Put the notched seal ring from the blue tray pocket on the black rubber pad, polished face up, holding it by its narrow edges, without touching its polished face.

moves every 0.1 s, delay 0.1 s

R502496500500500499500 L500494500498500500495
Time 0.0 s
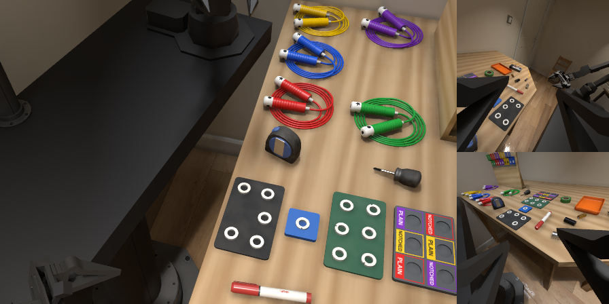C549 R469644319581537547555483418066 L499597413506519402400494493066

L502498496501499500500
L506505491504496501492
L511514483509493501500
L516521476512490502496
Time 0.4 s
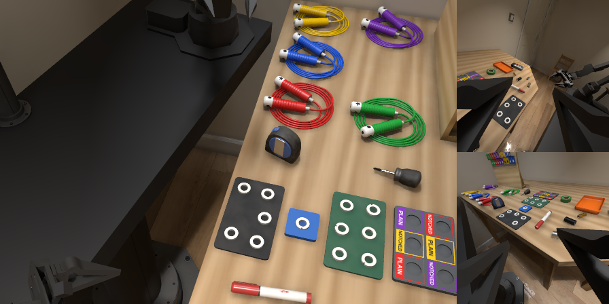C549 R469644319580537547555483418066 L501601411509524403401494489056

L520527470514488502500
L523533466515487503495
L524537464514488503500
L523539464514489503495
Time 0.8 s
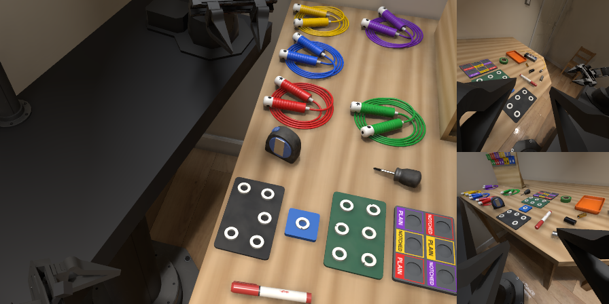C549 R469644319580537547555483418066 L508613401521542411403495475047

L523540465512491503500
L525539466511491503500
L526539467509492503500
L526539468509492503500
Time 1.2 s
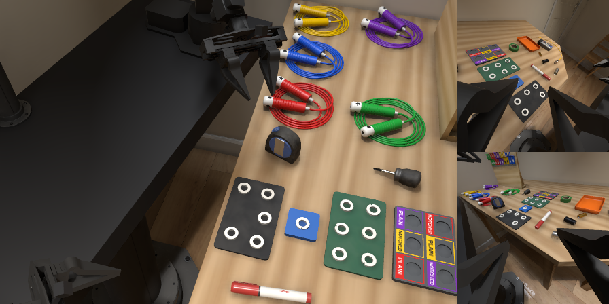C549 R469644319580537547555483418066 L515628391527555421406496465042

L525540469508493503500
L525541468507494503500
L524542468507494502500
L524544468506493502500
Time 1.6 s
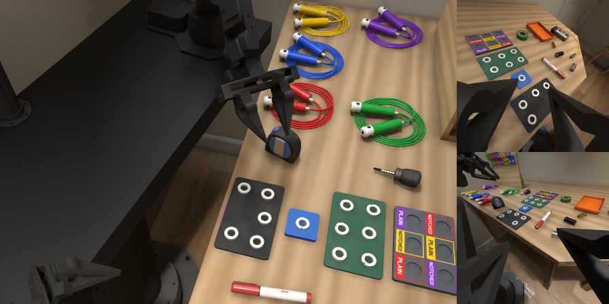C549 R469644319580537547555483418066 L522644382530564430409497458042

L523544469506493502500
L523544470506492502500
L521540472505493501500
L517535474504493501500
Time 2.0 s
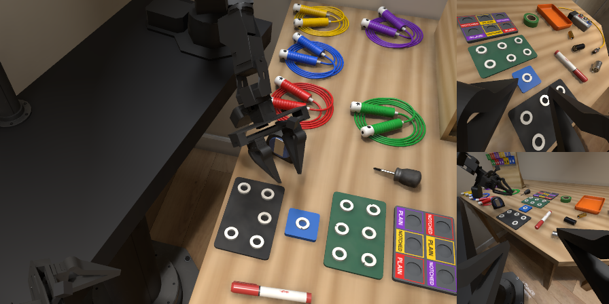C549 R469644319580537547555483418066 L529661374534571438413499451042

L513526478502494501500
L509517483501495500500
L506507488
L504500492
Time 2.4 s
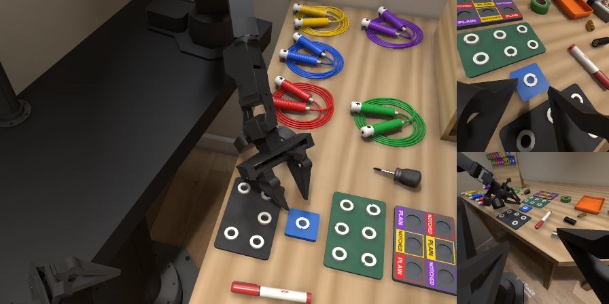C549 R469644319580537547555483418066 L532671369536574443416500446042

hold
hold
L502492493
L505496488
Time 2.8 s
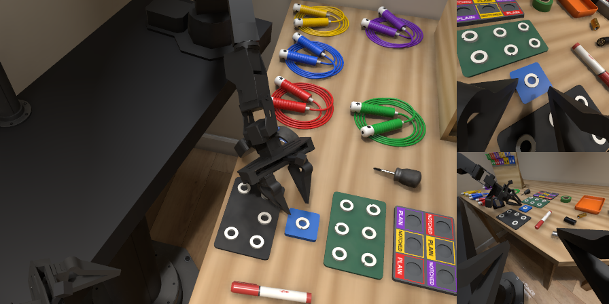C549 R469644319580537547555483418066 L532672369537574444416500446042

L509501483497501498500
L511504482
L511505484
L509503487
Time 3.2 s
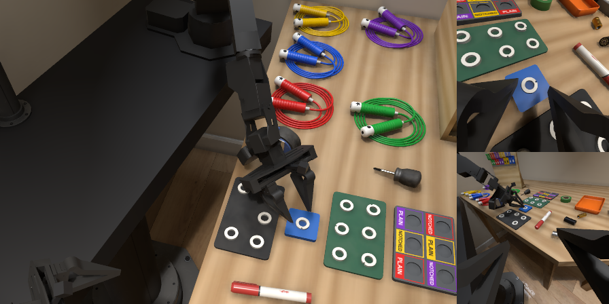C549 R469644319580537547555483418066 L534675365537573443416501446042

L505501490
L503499492
L501497494
L501495494
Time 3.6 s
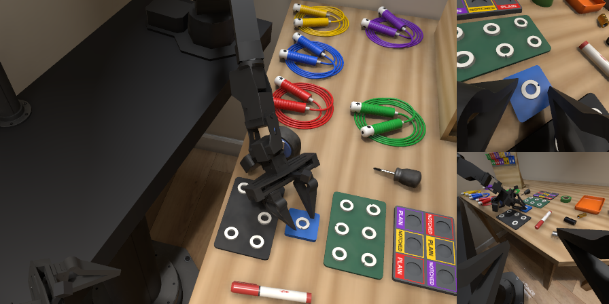C549 R469644319580537547555483418066 L535678365537573443416501446042

hold
hold
L501494495498501500476
hold
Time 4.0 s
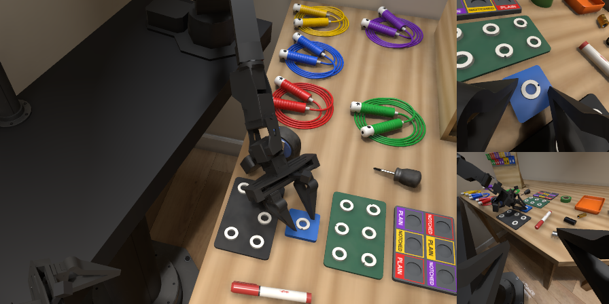C549 R469644319580537547555483418066 L535678364537573443416501446040

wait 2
L500492496
L500481496497500499500
L498470495496499499490
L495463496495500499500
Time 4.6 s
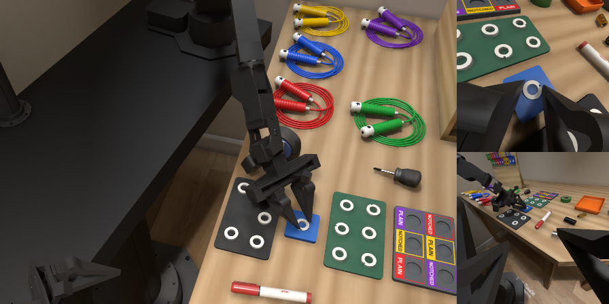C549 R469644319580537547555483418066 L535678364537573442415501447025

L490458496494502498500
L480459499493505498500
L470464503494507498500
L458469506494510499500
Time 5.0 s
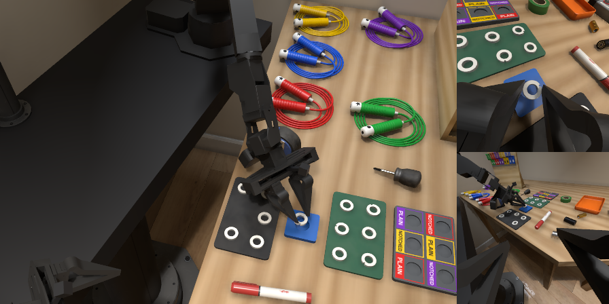C549 R469644319580537547555483418066 L532672365537571441415501448025

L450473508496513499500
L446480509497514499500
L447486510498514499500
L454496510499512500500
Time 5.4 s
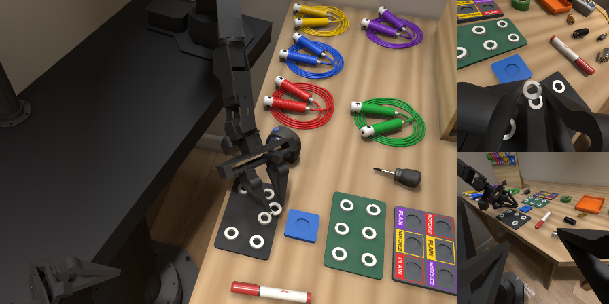C549 R469644319580537547555483418066 L517670369529571436409500459025

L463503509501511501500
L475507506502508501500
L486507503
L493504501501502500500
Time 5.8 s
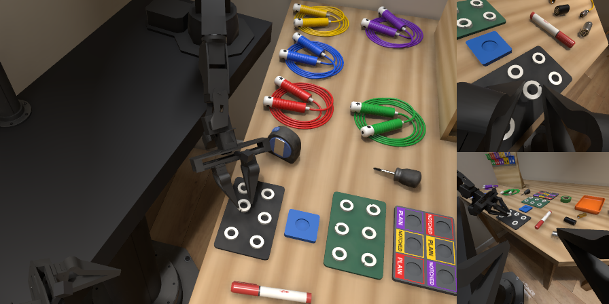C549 R469644319580537547555483418066 L506674372522573436405501469025

L497503500
hold
hold
L499499498
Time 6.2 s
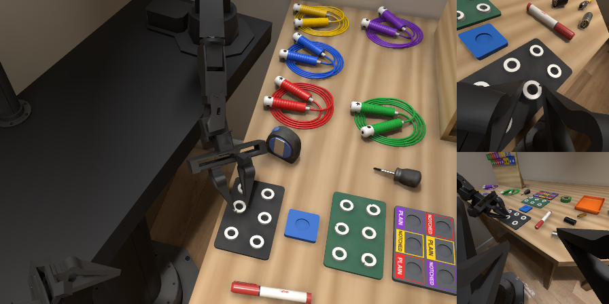C549 R469644319580537547555483418066 L505676373521574437405501470025

L499502498499501500500
L498504499
L498505499500502499500
L499504499
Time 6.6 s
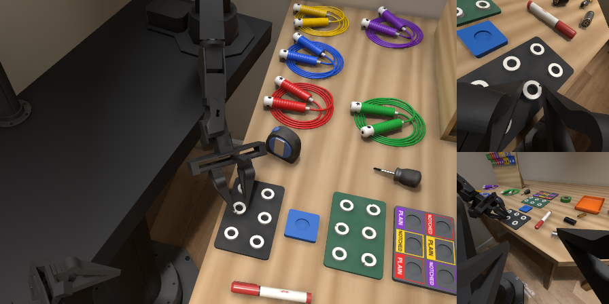C549 R469644319580537547555483418066 L505678373521574436405501469025

L499503499
hold
hold
L498500499500501500517
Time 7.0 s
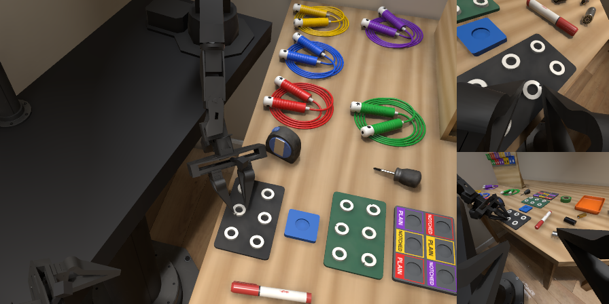C549 R469644319580537547555483418066 L505679373521574437405502470025

hold
hold
hold
L499494497499501500500
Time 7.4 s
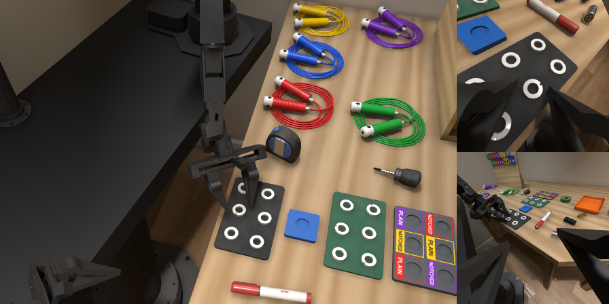C549 R469644319580537547555483418066 L505679373521575437405502470042

L498478496496501498500
L498459495493502497524
L497442500490501497500
L495430506488500498500
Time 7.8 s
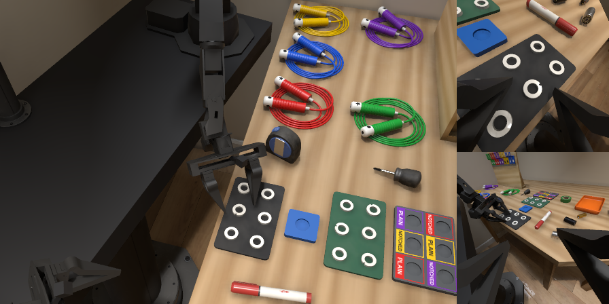C549 R469644319580537547555483418066 L505674374522573435404503471066

L492432517488499499500
L489439524490499498500
L489450525492499498500
L491461521493500498500
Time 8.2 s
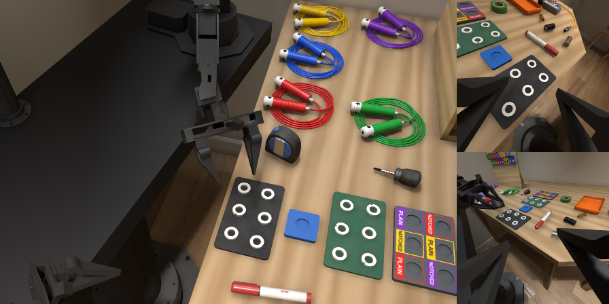C549 R469644319580537547555483418066 L502658380524566429405501469066

L494473514
hold
L499485502
hold
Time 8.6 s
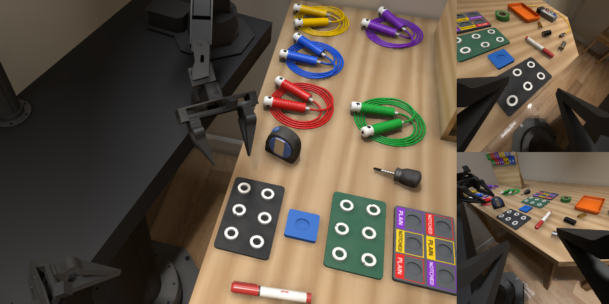C549 R469644319580537547555483418066 L501654384524565428405501469066

hold
hold
hold
hold
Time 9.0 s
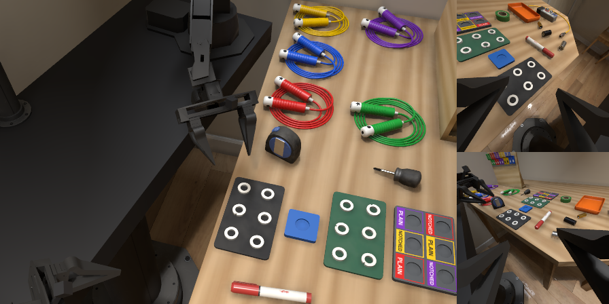C549 R469644319580537547555483418066 L501655384524565428405501469066

hold
hold
hold
hold
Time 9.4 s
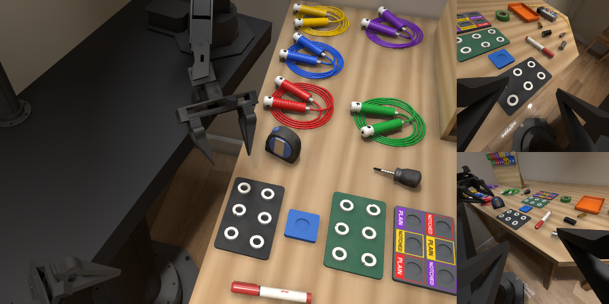C549 R469644319580537547555483418066 L501655384524565428405501469066

done
